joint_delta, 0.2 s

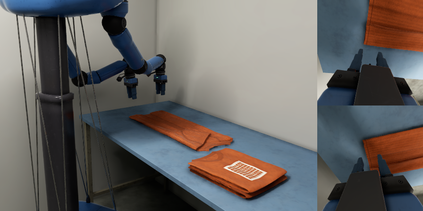R joints -3 42 54 -3 -98 33, 665 -196 950, -3 -5 -100, -50 -86 5, 44. L joints -36 21 90 3 -106 7, 473 -86 951, 4 -9 -99, -50 -86 6, 43. Torso joints 752. Base. Camera -1270 -1099 1435, 87 41 -26, 43 -90 1

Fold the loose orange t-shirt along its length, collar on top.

R501502505500493499500 L499503502500494501500 T477
